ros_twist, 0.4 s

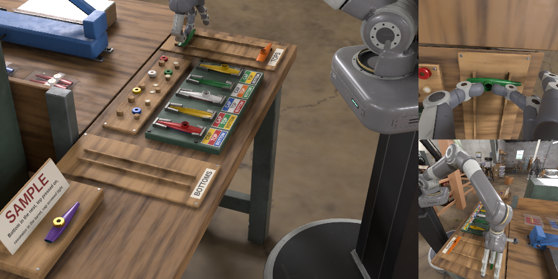R 432 -581 13, -3 -4 -100, -55 -83 5, 14, tips 0 -20 158, 30 109 168, 0 17 160, -30 107 170. Base. Camera 790 1213 976, -19 -78 -60, -97 23 1

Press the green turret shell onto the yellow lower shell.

twist: {linear: {x: 0.006, y: 0.032, z: 0.082}, angular: {x: 0.00, y: 0.00, z: 0.13}}
gripper: {position: 0.000}
thumb: {thumb_x: 0.000, thumb_y: 0.000, thumb_z: 0.002}
index: {index_x: 0.000, index_y: -0.024, index_z: 0.012}
middle: {middle_x: 0.000, middle_y: 0.000, middle_z: 0.000}
ring: {ring_x: 0.000, ring_y: -0.016, ring_z: 0.009}
cmd_vel: {linear: {x: 0.000, y: 0.000}, angular: {z: 0.000}}
